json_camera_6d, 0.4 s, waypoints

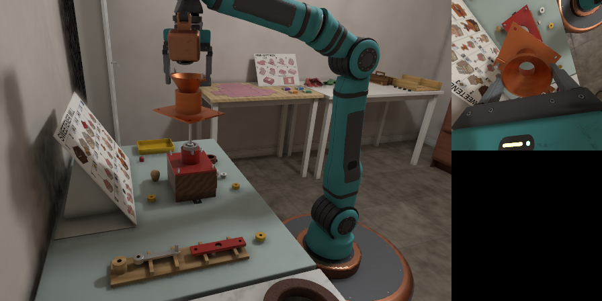R -97 -182 798, -4 92 39, 100 2 4, 91. Base. Camera 506, 4 -92 -39
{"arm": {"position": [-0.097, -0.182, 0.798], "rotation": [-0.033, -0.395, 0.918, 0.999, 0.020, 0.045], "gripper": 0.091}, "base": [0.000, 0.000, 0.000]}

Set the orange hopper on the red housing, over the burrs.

{"arm": {"position": [-0.099, -0.196, 0.858], "rotation": [0.419, -0.347, 0.839, 0.907, 0.198, -0.371], "gripper": 0.081}, "base": [0.000, 0.000, 0.000]}
